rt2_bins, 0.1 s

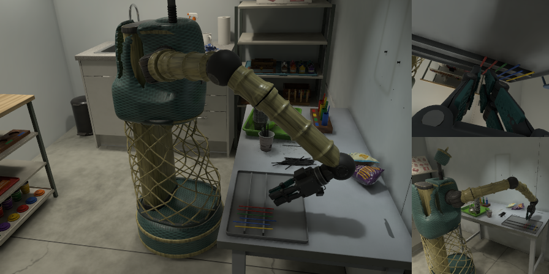R 706 -556 74, -79 -19 -58, 23 -97 0, 11. Base. Camera 874 -1502 778, -37 82 -45, 92 39 -4

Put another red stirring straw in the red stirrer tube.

0 124 128 122 128 128 128 230 128 128 128
